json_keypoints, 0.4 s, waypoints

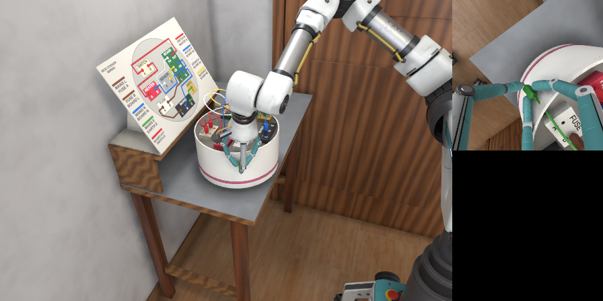R 603 -52 864, 13 -18 -97, 35 -91 22, 17, tips 0 -16 199, 13 7 199, -13 7 199. Base. Camera 339 714 1553, 29 -73 -61, -94 -32 -7
{"arm": {"points": [587.4, -29.9, 981.1, 596.7, -34.8, 860.1, 609.7, -68.8, 868.2], "thumb": [0.0, -15.7, 199.0], "index": [12.8, 6.6, 198.9], "middle": [-13.1, 7.3, 199.0]}, "base": [0.0, 0.0, 0.000]}

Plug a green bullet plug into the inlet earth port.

{"arm": {"points": [588.0, -30.6, 979.5, 599.7, -41.9, 860.1, 607.9, -63.2, 865.2], "thumb": [0.0, 1.5, 193.9], "index": [-10.2, -5.2, 190.2], "middle": [10.0, -5.2, 190.2]}, "base": [-0.1, 0.0, 0.000]}
